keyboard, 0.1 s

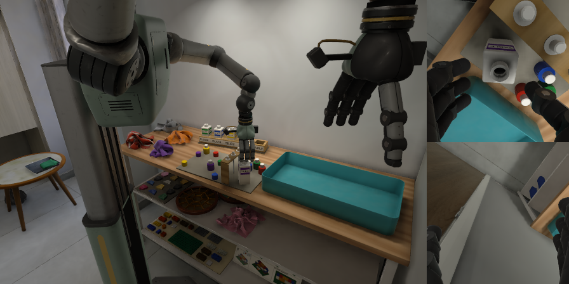R 227 160 368, 0 100 0, 0 0 100, 126, tips 0 -75 145, 23 74 147, 0 74 147, -23 74 147. L 118 516 1005, 0 100 0, -3 0 100, 61, tips 0 40 145, 23 -39 147, 0 -39 147, -23 -39 147. Base. Camera 670, -2 41 91, 100 5 0

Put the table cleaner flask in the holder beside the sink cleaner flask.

-
